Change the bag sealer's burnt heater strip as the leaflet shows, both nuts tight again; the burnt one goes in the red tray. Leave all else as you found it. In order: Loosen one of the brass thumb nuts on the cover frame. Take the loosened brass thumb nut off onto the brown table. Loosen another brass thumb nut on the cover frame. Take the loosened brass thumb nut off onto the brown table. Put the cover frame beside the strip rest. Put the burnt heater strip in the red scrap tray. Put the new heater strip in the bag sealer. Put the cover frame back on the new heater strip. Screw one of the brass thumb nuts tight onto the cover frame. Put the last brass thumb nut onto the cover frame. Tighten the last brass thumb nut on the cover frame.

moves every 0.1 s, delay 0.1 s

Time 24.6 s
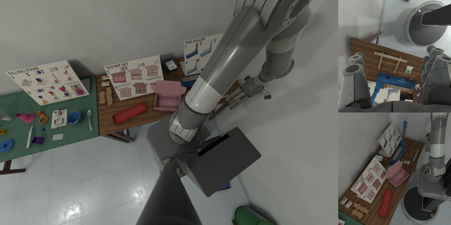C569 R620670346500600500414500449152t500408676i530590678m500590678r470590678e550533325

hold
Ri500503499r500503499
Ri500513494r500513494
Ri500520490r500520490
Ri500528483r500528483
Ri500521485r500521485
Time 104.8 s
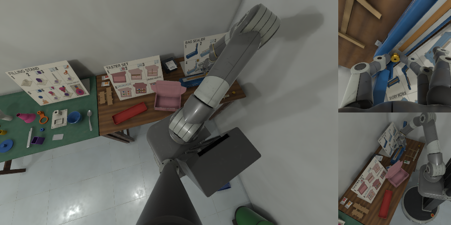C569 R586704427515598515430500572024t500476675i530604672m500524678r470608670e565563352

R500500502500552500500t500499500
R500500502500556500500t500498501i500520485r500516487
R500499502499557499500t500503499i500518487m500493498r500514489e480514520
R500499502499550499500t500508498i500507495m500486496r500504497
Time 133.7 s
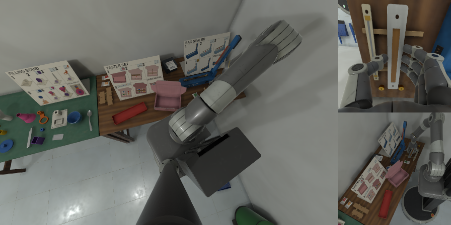C569 R603718391500600500473500596033t500471675i530528678m500528678r470528678e584568339

R500515500
R500511500t500508498i500496499m500496499r500496499
Rt500503500i500499500m500499500r500499500
Rt500499500i500501500m500501500r500501500
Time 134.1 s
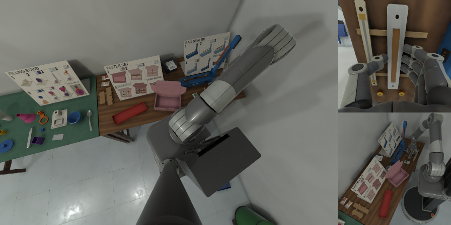C569 R602724391500600500473500596034t500471675i530528678m500528678r470528678e585572340

Rt500498500i500502500m500502500r500502500
Rt500497500i500503500m500503500r500503500
Rt500496500i500504500m500504500r500504500
Rt500494500i500505500m500505500r500505500
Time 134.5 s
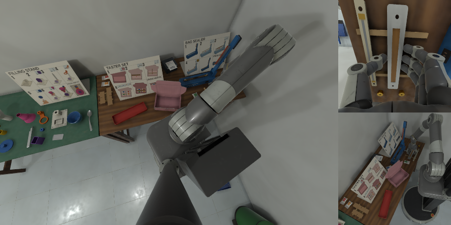C569 R603724391500600500473500596040t500467676i530531678m500531678r470531678e585572341

Ri500504500m500504500r500504500
Ri500503500m500503500r500503500
hold
R500499499
R500490500
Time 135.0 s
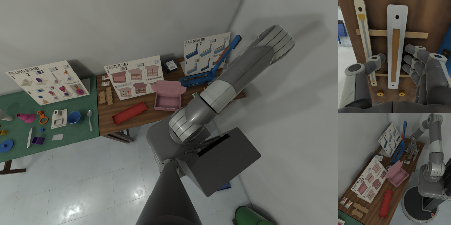C569 R602724391500600500473500596049t500463676i530535678m500535678r470535678e585571340

R499479501
R493470503e493479489
R486465507
R474468514
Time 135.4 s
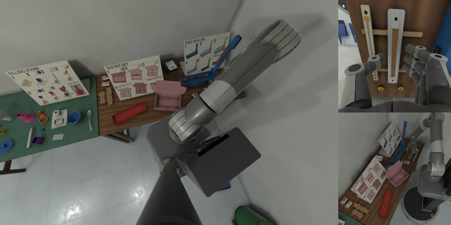C569 R600713392500600500473500596050t500462676i530535678m500535678r470535678e581563337

R462475521
R453479527
R450480528
R454482526
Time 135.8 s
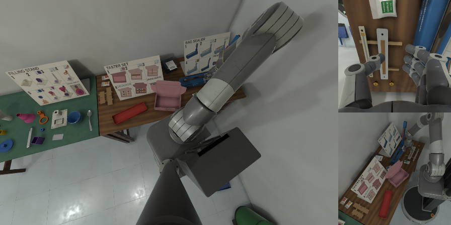C569 R583702402500600500473500596050t500462676i530535678m500535678r470535678e569555341

R461487522
R475497515
R487506507
R495507502
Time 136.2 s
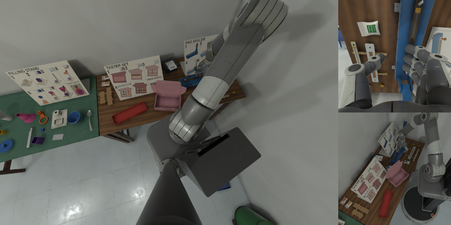C569 R568699410500600500473500596050t500462676i530535678m500535678r470535678e563555346

hold
hold
Ri500501500r500501500
Rt500492503i500512502m500508502r500512502
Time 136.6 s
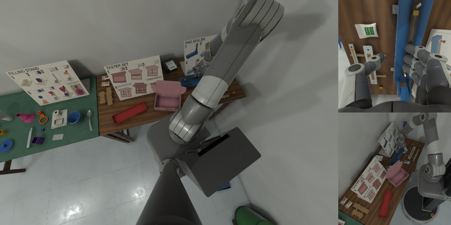C569 R567700410500600500473500596050t500462676i530535678m500535678r470535678e563555347

Rt500474506i500537503m500526505r500537503
Rt500457503i500561495m500543502r500561495
Rt500454498i500569481m500542498r500569481
Rt500467495i500544483m500530495r500552477
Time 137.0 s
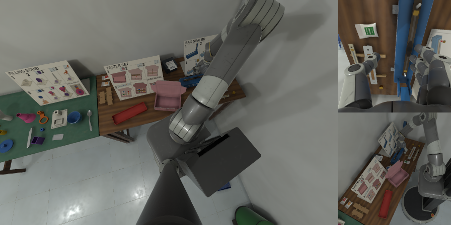C569 R567700410500600500473500596112t500433681i530584679m500568683r470584679e563555347

Ri500522487
Rt500492497i500514490r500512490
Rr500504496
R500499500t500502499m500496500
